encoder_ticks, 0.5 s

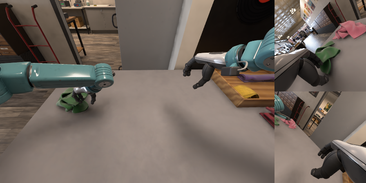R joints 93 63 -61 128 66 -74 52, 513 -203 1043, 18 14 -97, 95 25 21, 48, tips 15 15 124, 21 78 126, 4 78 125. L joints 106 28 -107 96 66 -114 144, 544 250 888, 3 16 -99, -19 -97 -16, 38, tips 15 -20 124, 21 -73 125, 4 -73 125. Torso joints 225. Base. Head 0 43. Camera 186 0 1284, 73 0 -68, 0 -100 0
3105,2765,1359,3505,2803,1211,2635,48,15,15,124,21,78,126,4,78,125,3252,2366,835,3135,2801,756,3683,38,15,-20,124,21,-73,125,4,-73,125,225,0,0,2048,2048,2536

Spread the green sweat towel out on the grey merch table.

3107,2765,1361,3506,2805,1209,2634,48,15,15,124,21,78,126,4,77,125,3261,2363,805,3133,2814,787,3694,38,15,-20,124,21,-73,125,4,-73,125,224,0,0,2048,2048,2536
